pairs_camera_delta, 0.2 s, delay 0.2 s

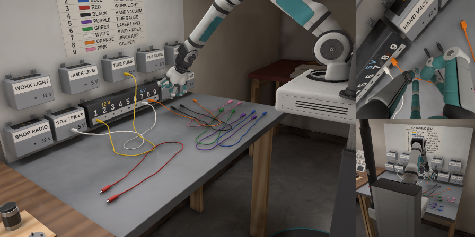R -33 -138 1479, -30 58 76, 52 76 -38, 33, tips 0 0 147, 25 -9 109, 22 30 147, -22 30 147, -25 -8 109. Base. Camera 526, -5 -93 -36

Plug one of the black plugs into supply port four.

position x=+17 y=+17 z=+57 rotation rx=+1.1 ry=+3.2 rz=+4.1 grip=-1 index index_x=+0 index_y=+0 index_z=+0 middle middle_x=+0 middle_y=+0 middle_z=+0 ring ring_x=+0 ring_y=+0 ring_z=+0 little little_x=+0 little_y=+0 little_z=+0 | base forward=+0 left=+0 turn_left=+0.0
